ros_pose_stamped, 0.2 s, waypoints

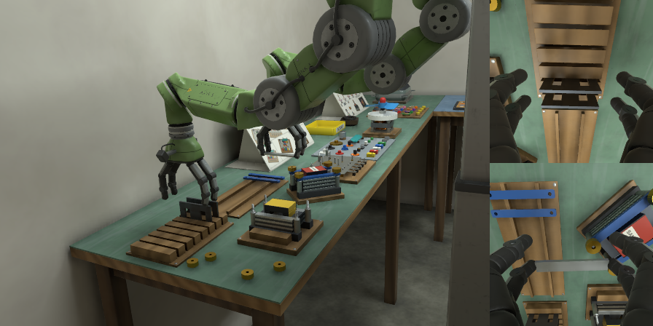R 433 -217 130, 0 0 -100, -100 -1 0, 91, tips 18 -54 146, 18 53 146, -18 55 147, -18 -54 146. L 527 119 99, 0 0 -100, 100 0 0, 106, tips 18 61 146, 18 -60 147, -18 -61 147, -18 61 146. Base. Camera -119 898 464, 50 -82 -28, -86 -50 -7
right_pose: {position: {x: 0.4327, y: -0.2172, z: 0.1295}, orientation: {x: -0.711, y: 0.703, z: -0.001, w: 0.001}}
right_gripper: {position: 0.0910}
right_thumb: {thumb_x: 0.0184, thumb_y: -0.0538, thumb_z: 0.1463}
right_index: {index_x: 0.0184, index_y: 0.0532, index_z: 0.1464}
right_middle: {middle_x: -0.0184, middle_y: 0.0545, middle_z: 0.1465}
right_ring: {ring_x: -0.0184, ring_y: -0.0539, ring_z: 0.1465}
left_pose: {position: {x: 0.5273, y: 0.1192, z: 0.0989}, orientation: {x: -0.706, y: -0.709, z: 0.002, w: 0.000}}
left_gripper: {position: 0.1057}
left_thumb: {thumb_x: 0.0184, thumb_y: 0.0613, thumb_z: 0.1463}
left_index: {index_x: 0.0184, index_y: -0.0604, index_z: 0.1465}
left_middle: {middle_x: -0.0184, middle_y: -0.0612, middle_z: 0.1466}
left_ring: {ring_x: -0.0184, ring_y: 0.0610, ring_z: 0.1464}
base: {forward: 0.0000, left: 0.0000, turn_left: 0.000}

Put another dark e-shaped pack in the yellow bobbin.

right_pose: {position: {x: 0.4334, y: -0.2174, z: 0.1290}, orientation: {x: -0.711, y: 0.703, z: -0.001, w: 0.001}}
right_gripper: {position: 0.0915}
right_thumb: {thumb_x: 0.0184, thumb_y: -0.0536, thumb_z: 0.1463}
right_index: {index_x: 0.0184, index_y: 0.0535, index_z: 0.1464}
right_middle: {middle_x: -0.0184, middle_y: 0.0485, middle_z: 0.1468}
right_ring: {ring_x: -0.0184, ring_y: -0.0483, ring_z: 0.1468}
left_pose: {position: {x: 0.5261, y: 0.1202, z: 0.0833}, orientation: {x: -0.706, y: -0.709, z: 0.002, w: 0.000}}
left_gripper: {position: 0.1060}
left_index: {index_x: 0.0184, index_y: -0.0607, index_z: 0.1465}
left_middle: {middle_x: -0.0184, middle_y: -0.0609, middle_z: 0.1465}
left_ring: {ring_x: -0.0184, ring_y: 0.0606, ring_z: 0.1468}
base: {forward: 0.0002, left: 0.0000, turn_left: 0.000}
